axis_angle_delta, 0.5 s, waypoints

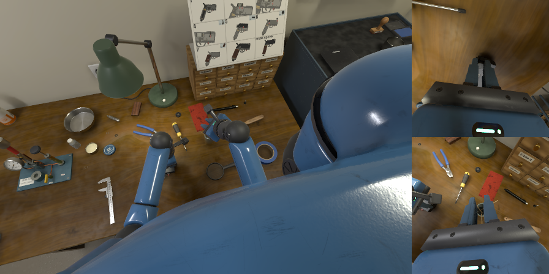R 435 -227 205, 69 8 -72, 37 -89 25, 19. L 418 -33 39, 0 0 -100, -99 11 0, 15. Base. Head -29 63. Camera 85 -31 872, 40 -22 -89, -48 -88 0

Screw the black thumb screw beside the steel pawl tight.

right position: 0.0 0.0 0.0
left position: 0.0 0.0 0.0; rotation: 0.00 0.00 -1.00 67.9; gripper: 1.1
base: 0.0 0.0 0.0
head: 0.1 0.0
